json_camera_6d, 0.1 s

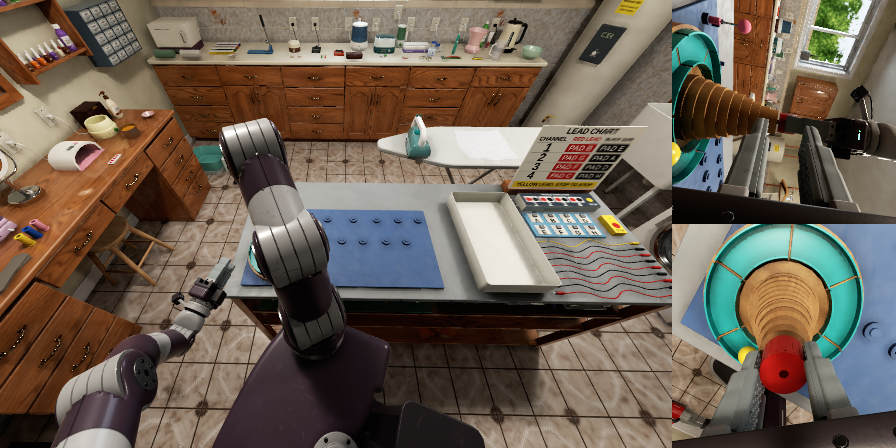R -215 -12 808, 0 61 79, 70 -56 44, 35. L -336 126 734, 29 -75 59, 0 -61 -79, 28. Base. Head -69 52. Camera 851, 0 -61 -79
{"right": {"position": [-0.215, -0.012, 0.808], "rotation": [-0.714, -0.551, 0.432, 0.701, -0.564, 0.436], "gripper": 0.035}, "left": {"position": [-0.336, 0.126, 0.734], "rotation": [-0.956, -0.230, 0.183, -0.003, -0.614, -0.789], "gripper": 0.028}, "base": [0.000, 0.000, 0.000], "head": [-1.207, 0.908]}

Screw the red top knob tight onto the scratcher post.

{"right": {"position": [-0.216, -0.011, 0.810], "rotation": [-0.726, -0.541, 0.426, 0.688, -0.574, 0.444], "gripper": 0.045}, "left": {"position": [-0.337, 0.126, 0.735], "rotation": [-0.956, -0.230, 0.183, -0.003, -0.614, -0.789], "gripper": 0.028}, "base": [0.000, 0.000, 0.000], "head": [-1.205, 0.908]}
